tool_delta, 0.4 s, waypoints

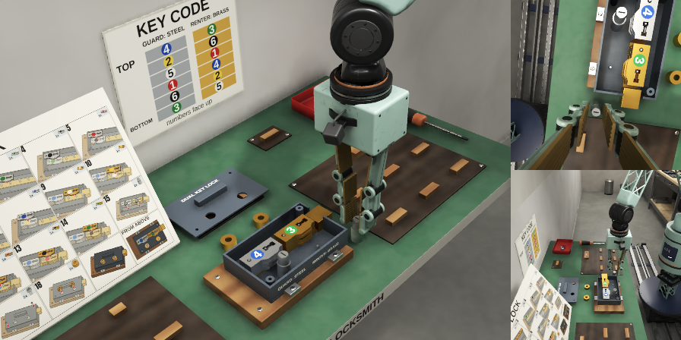R 119 692 809, 0 100 0, -69 0 73, 28. Base. Camera 750, -5 59 81, 100 8 0

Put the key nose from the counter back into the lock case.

R500500500500500500472 B500500500
